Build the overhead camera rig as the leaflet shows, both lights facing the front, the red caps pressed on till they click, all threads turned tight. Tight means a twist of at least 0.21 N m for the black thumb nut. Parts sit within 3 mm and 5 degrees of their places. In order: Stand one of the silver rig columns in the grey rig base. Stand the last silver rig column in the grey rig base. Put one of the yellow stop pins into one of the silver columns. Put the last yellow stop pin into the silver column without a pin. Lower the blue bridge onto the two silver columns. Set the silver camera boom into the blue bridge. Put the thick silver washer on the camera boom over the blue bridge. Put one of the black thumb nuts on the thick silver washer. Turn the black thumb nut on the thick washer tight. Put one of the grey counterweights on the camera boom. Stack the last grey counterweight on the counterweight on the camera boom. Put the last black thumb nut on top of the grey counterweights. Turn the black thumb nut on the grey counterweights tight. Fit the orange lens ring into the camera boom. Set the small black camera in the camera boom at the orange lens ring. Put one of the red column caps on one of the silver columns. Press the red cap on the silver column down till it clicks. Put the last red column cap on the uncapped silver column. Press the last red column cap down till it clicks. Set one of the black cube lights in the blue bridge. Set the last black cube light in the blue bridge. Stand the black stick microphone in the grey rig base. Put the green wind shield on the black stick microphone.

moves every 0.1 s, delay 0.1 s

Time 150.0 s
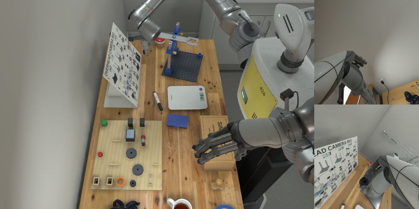C553 R487727508500600499490501600012t515530633i520567635m507548568r489547560e541644543 L537640324452587489586549516104t509510633i525388635m506387635r489387631e620639260

R532496545500505500500t508529490
R532500545500505500500t508529490
R532504545501504499500t508529489i502471487
R532507544501504499500t508529489
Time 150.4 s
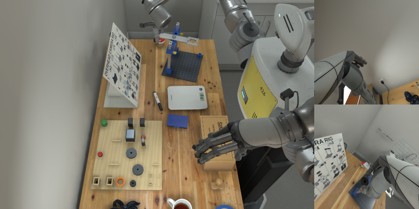C553 R500725528500600499497501600012t515530633i520567635m507548568r489547560e564645553 L537640324452587489586549516104t509510633i525388635m506387635r489387631e620639260

R531511544500505500500t509529490
R530515543500505500500t509529489i504472488e541505505
R530519542501504500500t509529489e537506503
R529522539501504500500t509529489e530503501
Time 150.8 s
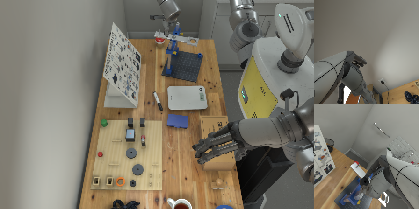C553 R513730547501600499503501600012t515530633i517567635m507548568r489547560e583646556 L537640324452587489586549516104t509510633i525388635m506387635r489387631e620639260

R525522533500504500500t509529489e521502500
R516520521t508529489
R508514510501501501500t508529489
Rt508529489
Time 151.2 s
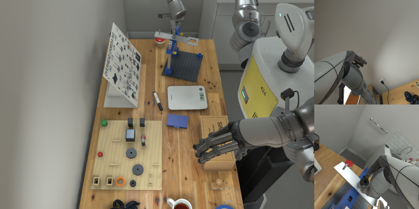C553 R522740561501600498508501600012t515530633i517567635m507548568r489547560e593648557 L537640324452587489586549516104t509510633i525388635m506387635r489387631e619639260

R502500499t508529489
Rt508529489
Rt508529489
Rt508529489
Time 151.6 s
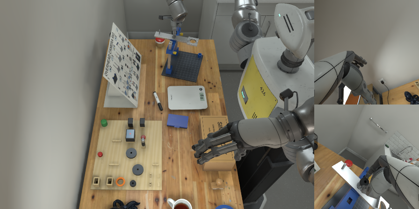C553 R523742561501600499508501600012t515530633i517567635m507548568r489547560e593648557 L537640324452587489586549516104t509510633i525388635m506387635r489387631e620639260

Rt508529489
R500499498t508529489
Rt508529489
Rt508529489
